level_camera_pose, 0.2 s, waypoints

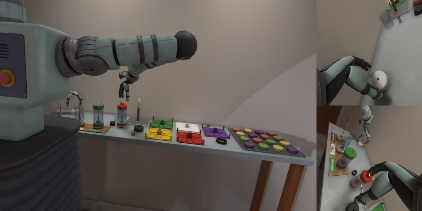R -162 198 913, 0 100 0, -56 0 83, 68, tips 13 -1 105, 20 79 106, 6 80 106. L -542 325 1157, 0 100 -1, -72 -1 -69, 68, tips 13 1 105, 20 -79 106, 5 -79 106. Base. Camera 1244, 2 24 97, 100 -8 0
R460549478500600500444500583068t500500500i500500500m500500500 L365581539500600499428499431068t500500500i500500500m500500500 B500500500

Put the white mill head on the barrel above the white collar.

L365584541500600500428500430068
